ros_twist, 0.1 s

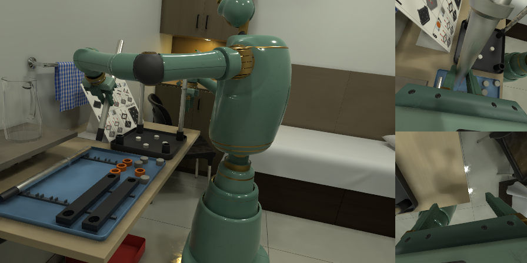R 331 -347 899, 0 0 -100, 0 -100 0, 110. L 554 211 994, -1 -61 -80, -100 2 0, 24. Base. Camera 24 1171 1231, 15 -94 -29, -98 -19 11

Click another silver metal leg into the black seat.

right_twist: {linear: {x: 0.000, y: 0.000, z: 0.000}, angular: {x: 0.00, y: 0.00, z: 0.00}}
right_gripper: {position: 0.110}
left_twist: {linear: {x: -0.019, y: -0.168, z: 0.055}, angular: {x: -0.78, y: 0.05, z: 0.00}}
left_gripper: {position: 0.000}
cmd_vel: {linear: {x: 0.000, y: 0.000}, angular: {z: 0.00}}
